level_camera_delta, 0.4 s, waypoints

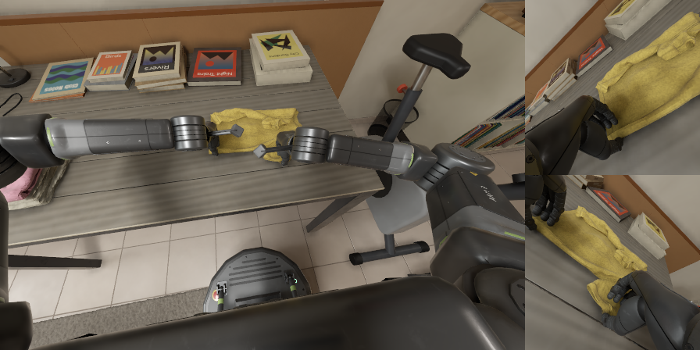R 73 488 328, 0 100 0, -15 0 99, 27, tips 15 26 124, 21 67 125, 4 68 125, -13 67 122, -28 69 109. L -153 488 364, 0 100 1, 15 1 -99, 24, tips 15 -27 124, 21 -65 126, 4 -67 125, -12 -64 122, -28 -68 109. Base. Head -9 52. Camera 1244, 1 88 47, 100 -1 0

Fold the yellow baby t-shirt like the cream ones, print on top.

R499501506500500500487t500506500i500492500m500492500r500491500l500492500 L499501506500500500487t500494500i500509500m500507501r500510499l500508500 B500500500
